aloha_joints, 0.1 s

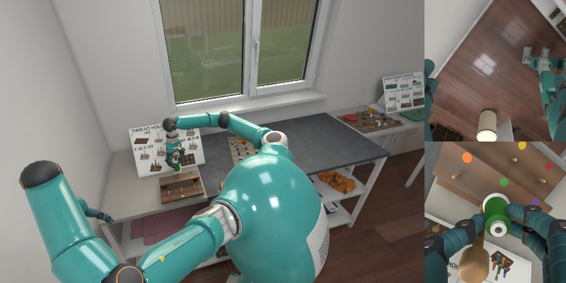R joints 104 41 -61 86 90 -100 -19, 521 -45 168, 0 2 -100, 6 100 2, 21, tips 0 -18 145, 12 20 146, -12 20 147. L joints 68 128 -30 101 -55 105 -79, 315 484 359, 0 0 -100, 0 -100 0, 126, tips 0 75 145, 12 -74 147, -12 -74 147. Torso joints 431. Base. Camera -195 528 892, 52 -65 -56, -80 -60 -6
[1.186, 2.242, -0.517, 1.764, -0.956, 1.835, -1.384, 1.00, 0.000, 0.075, 0.145, 0.012, -0.074, 0.147, -0.012, -0.074, 0.147, 1.807, 0.708, -1.070, 1.505, 1.568, -1.740, -0.331, 0.16, 0.000, -0.018, 0.145, 0.012, 0.020, 0.146, -0.012, 0.020, 0.147, 0.431, 0.000, 0.000, 0.000]

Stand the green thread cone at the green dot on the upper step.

[1.186, 2.242, -0.516, 1.764, -0.956, 1.836, -1.384, 1.00, 0.000, 0.075, 0.145, 0.012, -0.074, 0.147, -0.012, -0.074, 0.147, 1.795, 0.719, -1.067, 1.525, 1.565, -1.729, -0.325, 0.05, 0.000, -0.002, 0.139, 0.012, 0.008, 0.143, -0.012, 0.006, 0.142, 0.431, 0.000, 0.000, 0.000]
